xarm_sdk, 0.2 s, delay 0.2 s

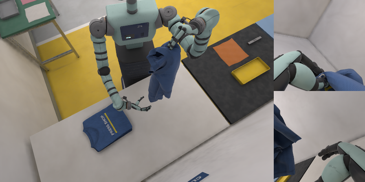R 495 2 1029, -41 91 -6, 91 41 0, 75, tips 13 -5 104, 18 83 105, 3 84 105. L 461 83 1600, 47 -73 -50, -28 42 -87, 0, tips 12 -29 105, 18 -41 105, 4 -42 106. Base. Camera 792 -96 2051, -36 4 -93, 18 98 -3
right.set_servo_cartesian([494.7, 2.0, 1029.4, -177.7, -86.3, 112.2])
right.set_gripper_position(794)
right.move_thumb(12.9, -4.6, 104.2)
right.move_index(17.7, 83.0, 105.4)
right.move_middle(3.5, 83.6, 105.2)
left.set_servo_cartesian([460.8, 82.6, 1600.1, -120.1, -0.3, -146.8])
left.set_gripper_position(3)
left.move_thumb(12.3, -28.5, 105.2)
left.move_index(17.8, -40.7, 105.1)
left.move_middle(4.3, -42.1, 105.7)
base.move(0.0, 0.0, 0.0)

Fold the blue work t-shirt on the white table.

right.set_servo_cartesian([496.0, 2.5, 1029.9, -179.5, -86.0, 114.5])
right.set_gripper_position(788)
right.move_index(17.7, 83.0, 104.9)
left.set_servo_cartesian([459.5, 81.4, 1600.1, -120.1, -0.3, -147.7])
left.move_thumb(16.6, -62.0, 88.4)
left.move_index(14.9, -21.4, 95.2)
left.move_middle(4.2, -30.6, 98.9)
